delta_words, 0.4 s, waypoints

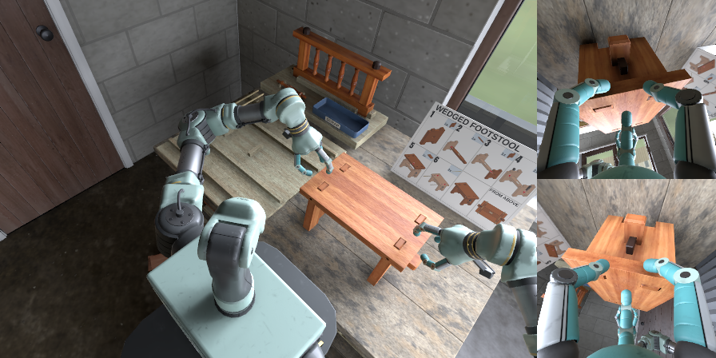R 441 770 408, -19 86 48, -95 -3 -32, 56, tips 0 -36 147, 32 18 147, -31 18 147. L 179 770 671, 48 86 -18, 32 2 95, 56, tips 0 36 147, 32 -17 147, -32 -18 147. Base. Camera 1790, 2 78 63, 100 -2 0

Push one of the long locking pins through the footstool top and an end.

R right 5 up 56 near 5 tipaway 0 open 1t500500500i500501500m500500500 L left 6 up 55 away 6 tipaway 0 open 1t500500500i500498500m501501500 B500500500
